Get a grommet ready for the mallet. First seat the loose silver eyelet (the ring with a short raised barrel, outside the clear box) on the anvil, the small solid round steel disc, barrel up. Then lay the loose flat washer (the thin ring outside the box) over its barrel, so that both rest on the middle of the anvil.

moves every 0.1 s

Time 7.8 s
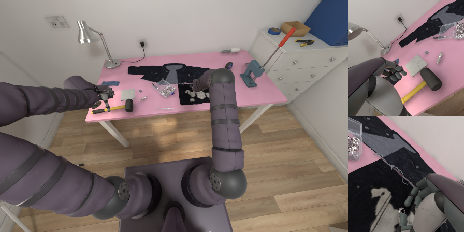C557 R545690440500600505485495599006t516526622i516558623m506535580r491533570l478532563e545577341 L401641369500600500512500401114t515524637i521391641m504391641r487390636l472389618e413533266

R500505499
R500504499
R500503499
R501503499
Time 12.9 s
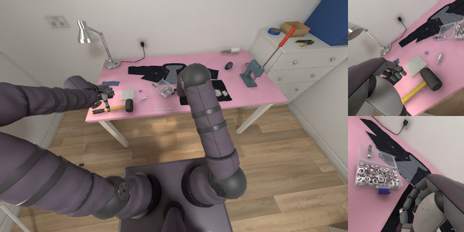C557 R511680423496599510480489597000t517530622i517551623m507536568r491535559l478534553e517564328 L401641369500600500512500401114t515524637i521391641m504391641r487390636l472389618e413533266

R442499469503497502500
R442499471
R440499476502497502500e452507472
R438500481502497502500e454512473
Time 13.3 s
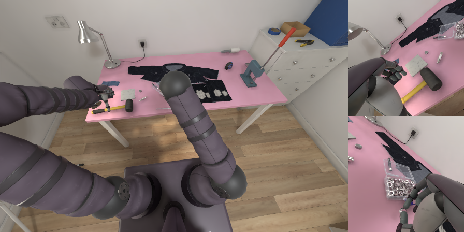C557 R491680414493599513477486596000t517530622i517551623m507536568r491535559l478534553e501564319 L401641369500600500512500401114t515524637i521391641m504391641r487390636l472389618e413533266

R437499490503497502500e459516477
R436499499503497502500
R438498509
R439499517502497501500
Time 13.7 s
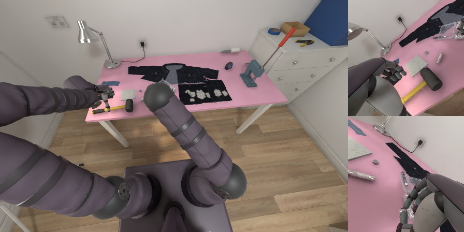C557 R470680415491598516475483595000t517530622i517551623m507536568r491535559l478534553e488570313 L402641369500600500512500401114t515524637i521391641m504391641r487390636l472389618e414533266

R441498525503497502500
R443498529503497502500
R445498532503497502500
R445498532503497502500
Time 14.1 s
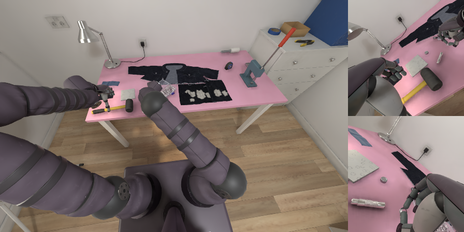C557 R450680425489598518472480594000t517530622i517551623m507536568r491535559l478534553e483581315 L402641369500600500512500401114t515524637i521391641m504391641r487390636l472389618e414533266

R445498533503498502500
R445499533503498502500
R450502530
R457505525
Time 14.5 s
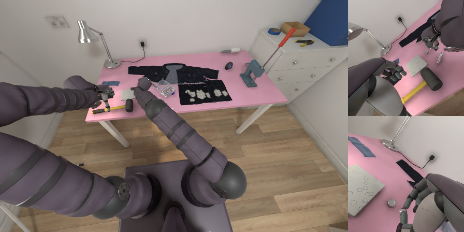C557 R432680436487597519470478593000t517530622i517551623m507536568r491535559l478534553e483598321 L402641369500600500512500401114t515524637i521391641m504391641r487390636l472389618e414533266

R471507517e513557518
R485506510e511539513
R496503505
R500501502
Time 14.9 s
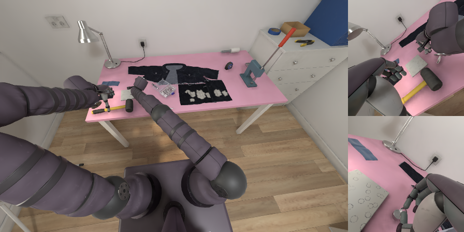C557 R426683439487597520470477593000t517530622i517551623m507536568r491535559l478534553e486613326 L402641369500600500512500401114t515524637i521391641m504391641r487390636l472389618e414533266

hold
hold
hold
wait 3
R502498498
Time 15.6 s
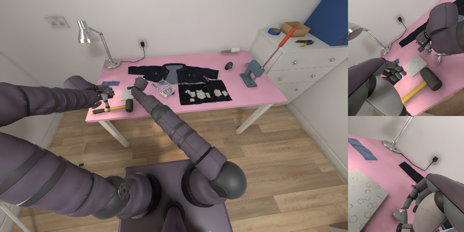C557 R426683440487597520470477592000t517530622i517551623m507536568r491535559l478534553e487614326 L402641369500600500512500401114t515524637i521391641m504391641r487390636l472389618e414533266

hold
hold
hold
R501499499
R501500500
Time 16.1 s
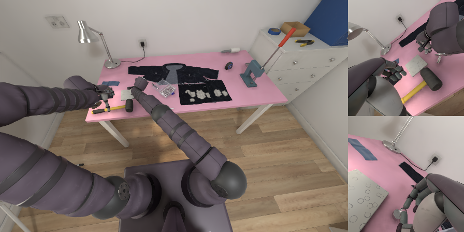C557 R426683439487597520470477592000t517530622i517551623m507536568r491535559l478534553e486613326 L402641369500600500512500401114t515524637i521391641m504391641r487390636l472389618e414533266

R501502501
R500504502501500501500
R500504502
R499504502
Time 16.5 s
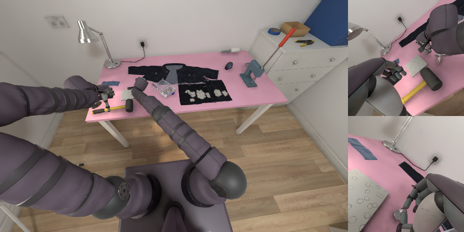C557 R426684440486597521470476592000t517530622i517551623m507536568r491535559l478534553e487617326 L402641369500600500512500401114t515524637i521391641m504391641r487390636l472389618e414533266

R500505502501500501500
R499505502
R500506501
R501506501
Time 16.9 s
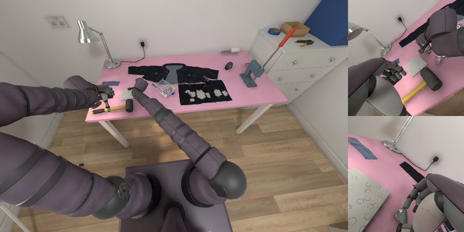C557 R425686442486597521470475592000t517530622i517551623m507536568r491535559l478534553e489624327 L402641369500600500512500401114t515524637i521391641m504391640r487390636l472389618e414533266

R502505500
R502505500
R501505498
R501504498
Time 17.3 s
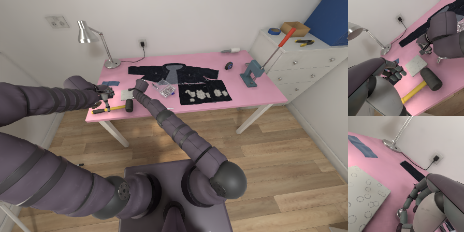C557 R425688442486597522470475592000t517530622i517551623m507536568r491535559l478534553e491627328 L402641369500600500512500401114t515524637i521391641m504391641r487390636l472389618e414533266

R501503498
R502503498
R502504498
R502498498
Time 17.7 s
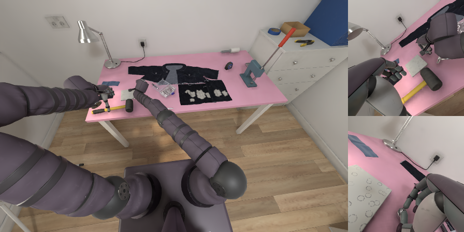C557 R425689442485596522470475592000t516530621i517552623m507536568r491535559l478534553e491627328 L402641369500600500512500401114t515524637i521391641m504391641r487390636l472389618e414533266

hold
hold
hold
hold
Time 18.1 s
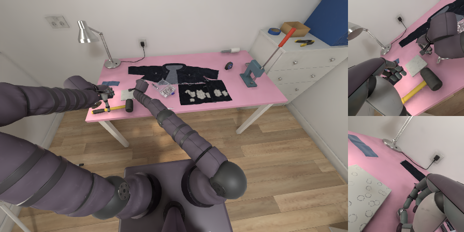C557 R425689442486597521470475592000t516530621i517552623m507536568r491535559l478534553e491626328 L402641369500600500512500401114t515524637i521391641m504391641r487390636l472389618e414533266

hold
hold
hold
Re500497500
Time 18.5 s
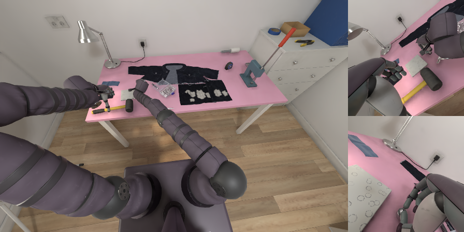C557 R425689442486597521470475592000t516530621i517552623m507536568r491535559l478534553e491626328 L402641369500600500512500401114t515524637i521391641m504391641r487390636l472389618e414533266

hold
hold
hold
hold
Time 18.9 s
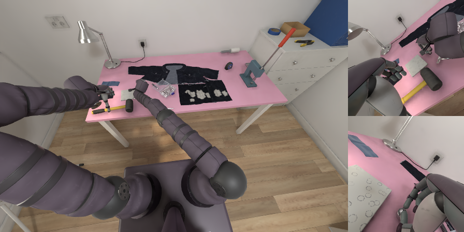C557 R425689442485597522470475592000t516530621i517552623m507536568r491535559l478534553e491626328 L402641369500600500512500401114t515524637i521391641m504391641r487390636l472389618e414533266

hold
R501499498e499494500
R502498497e497489500
Re497489499
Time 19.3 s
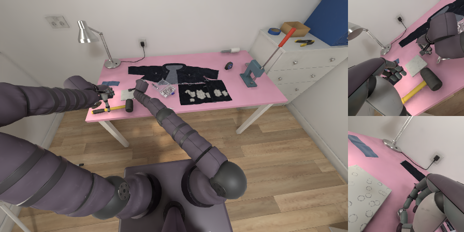C557 R425689442485597522470475592000t516530621i517551623m507536568r491535559l478534553e491624328 L402641369500600500512500401114t515524637i521391641m504391641r487390636l472389618e414533266

hold
hold
hold
Rt500502499i501496498m500501500
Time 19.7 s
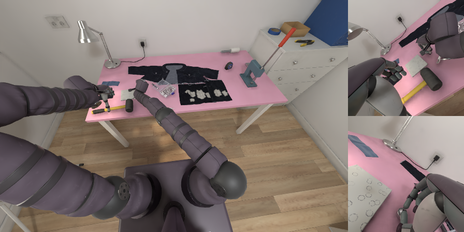C557 R425689442485597522470475592000t516530622i517551623m507536568r491535559l478534553e490622328 L402641369500600500512500401114t515524637i521391641m504391641r487390636l472389618e414533266

Rt500501500i500499500
Rt500499500i500501500m500499500
Rt500496500i500504500m500499500
Rt499494500i499506500
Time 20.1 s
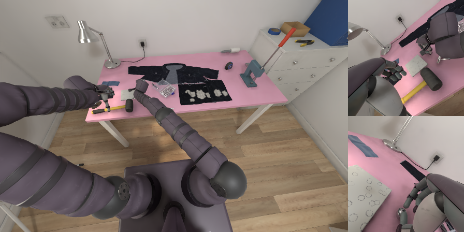C557 R425689442485597522470475592002t516527621i517554623m507535568r491535559l478534553e490622328 L402641369500600500512500401114t515524637i521391641m504391641r487390636l472389618e414533266

Rt500497500i499506500m500500505r500498505l500499504
Rt500499500m500500508r500498507l500498506
Rm500500508r500499507l500499506
Rm500500506r500499505l500499505
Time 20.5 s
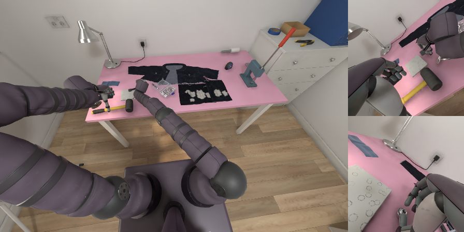C557 R425689442485597522470475592007t516525622i516559623m507535577r491533567l478533560e490622328 L402641369500600500512500401114t515524637i521391641m504391641r487390636l472389618e414533266

Rm500500503r500499503
Rm500500502r500499502
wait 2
R502500496
R504500495m500500501
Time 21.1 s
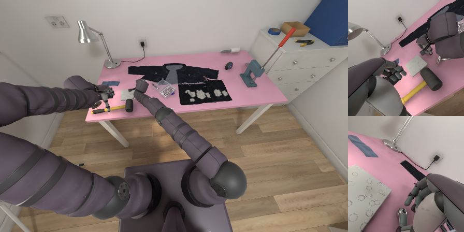C557 R425689441485597522470475592007t516525622i516559623m507535579r491532570l478532562e490622328 L402641369500600500512500401114t515524637i521391641m504391640r487390636l472389618e414533266

R505501495
R505502496
R503502497
hold
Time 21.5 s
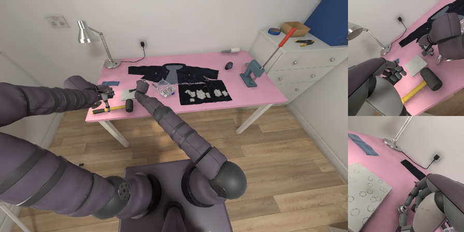C557 R426690440485597522470475592007t516525622i516559623m507535580r491532570l478532562e488618327 L402641369500600500512500401114t515524637i521391641m504391641r487390636l472389618e414533266

R501499497
hold
hold
hold
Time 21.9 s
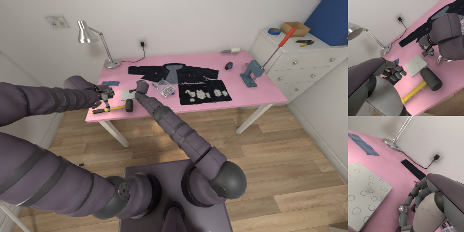C557 R426690440485597522470475592007t516525622i516559623m507535580r491532570l478532562e488617327 L402641369500600500512500401114t515524637i521391641m504391640r487390636l472389618e414533266

hold
R502496498t499492500i499507499
R502492498
R501486498i499506500
R503483498
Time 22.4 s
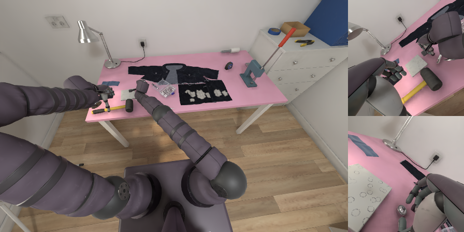C557 R426688440485597522470475592018t515518622i515566622m507535580r491532570l478532562e487615326 L402641369500600500512500401114t515524637i521391641m504391641r487390636l472389618e414533266

R509479498499501500500
R519478497498502499500
R535479496497503498500
R551483495496503497500
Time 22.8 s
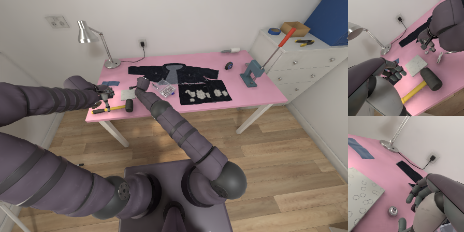C557 R431682439486597520472476593018t515517622i515567623m507535580r491532570l478532562e487604325 L402641369500600500512500401114t515524637i521391641m504391640r487390636l472389618e414533266

R563489494495504497500
R568495493495504497500
R568498493495504498500
R568499493495504497500
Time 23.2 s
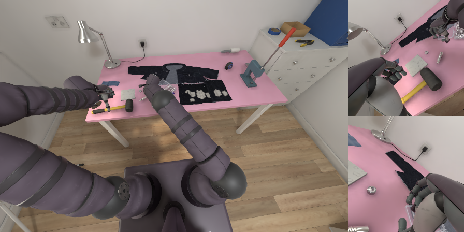C557 R452679437490598516475482595018t515517622i515567623m507535580r491532570l478532562e491588325 L402641369500600500512500401114t515524637i521391641m504391641r487390636l472389618e414533266

R568499494494504497500
R568499494494504497500
R568499494494505497500
R568498493495505497500
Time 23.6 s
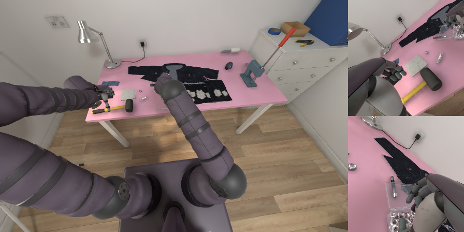C557 R475679435494599510479489597018t515517622i515567623m507535580r491532570l478532562e500578328 L402641369500600500512500401114t515524637i521391641m504391641r487390636l472389618e414533266

R568499493495504497500
R568500494495504497500
R567504494495504498500
R564510494495504498500
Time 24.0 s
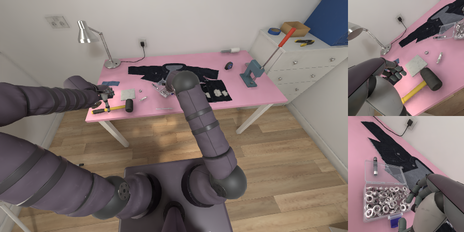C557 R498680433497600505484495599018t515517622i515567623m507535580r491532570l478532562e511571330 L402641369500600500512500401114t515524637i521391641m504391641r487390636l472389618e413533266

R554519495495504498500
R539526496496503498500
R522525497
R511518498
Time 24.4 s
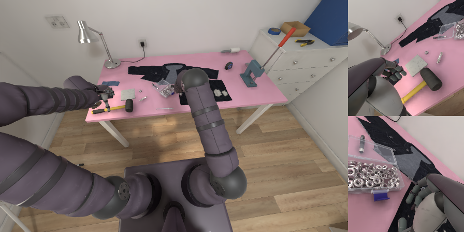C557 R512687432500600500488500599018t515517622i515567623m507535580r491532570l478532562e518573334 L401641369500600500512500401114t515524637i521391641m504391641r487390636l472389618e413533266

R504509499
hold
hold
hold
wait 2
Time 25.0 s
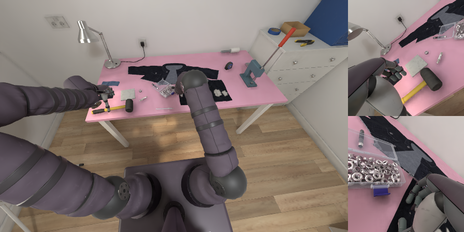C557 R513690432500600500488500599018t515517622i515567623m507535580r491532570l478532562e518575335 L401641369500600500512500401114t515524637i521391641m504391641r487390636l472389618e413533266

R500500499
hold
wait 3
R500502499
R500504499
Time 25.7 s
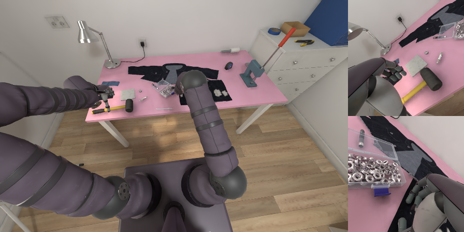C557 R513690432500600500488500599018t515517622i515567623m507535580r491532570l478532562e518575335 L401641369500600500512500401114t515524637i521391641m504391641r487390636l472389618e413533266

R501505500
R501505500
R501504500
R500503499
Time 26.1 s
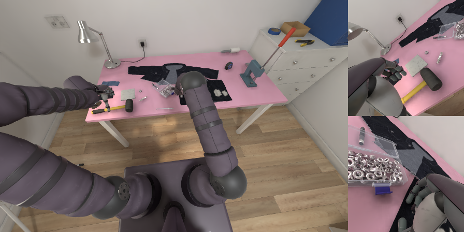C557 R513692432500600500488500599018t515517622i515567623m507535580r491532570l478532562e517577336 L401641369500600500512500401114t515524637i521391641m504391641r487390636l472389618e413533266

R501502499
R500502499
R501499499
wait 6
R500499499
hold
hold
Rt501505500i501495500
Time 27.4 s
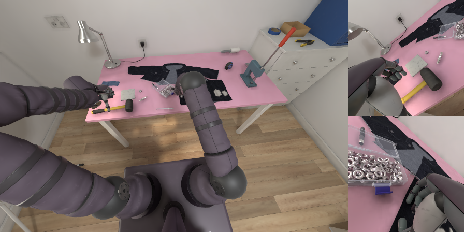C557 R513692432500600500488500599018t515517621i515567623m507535580r491532570l478532562e517577336 L401641369500600500512500401114t515524637i521391641m504391641r487390636l472389618e413533266

R501500499
Ri501495500
Rt500502500i500495500
R501501499i500495500
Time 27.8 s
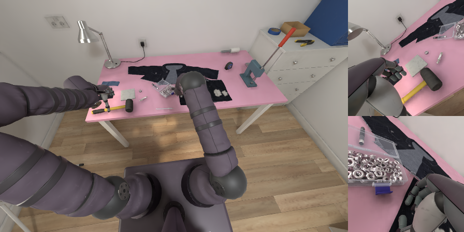C557 R513692432500600500488500599010t516522621i516560623m507535580r491532570l478532562e517577336 L401641369500600500512500401114t515524637i521391641m504391640r487390636l472389618e413533266

Rt500502500i500495500
Rt500503500i500495500
R500500499t500504500i500495500
Rt500504500i500495500
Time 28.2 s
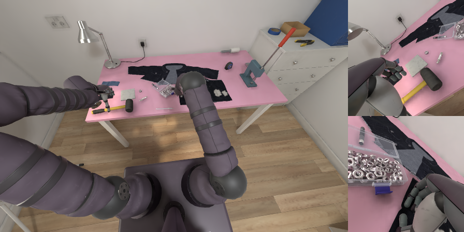C557 R513692432500600500488500599004t516525621i517554622m507535580r491532570l478532562e517577336 L401641369500600500512500401114t515524637i521391641m504391641r487390636l472389618e413533266

Rt501504500i501496500
Rt501503500i501496500
Rt501503500i501496500
Rt500503500i500496501
